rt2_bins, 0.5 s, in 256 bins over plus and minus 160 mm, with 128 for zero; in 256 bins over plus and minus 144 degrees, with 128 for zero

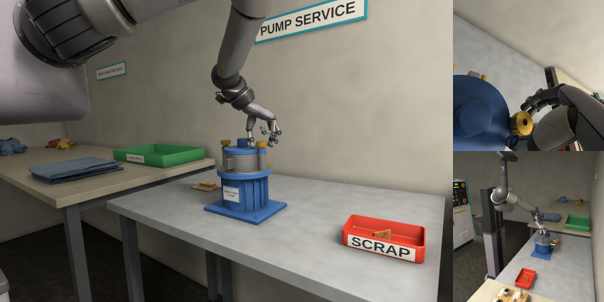R 489 -207 197, -1 0 -100, 80 -60 -1, 36, tips 12 15 105, 20 63 105, 6 64 105, -8 34 55. Base. Camera -114 -596 292, 75 64 -15, 64 -76 -5

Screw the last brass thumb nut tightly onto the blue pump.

0 128 129 129 128 128 147 139 128 128 128 128 128 128 128 128 128 128 128 128 128 128 128
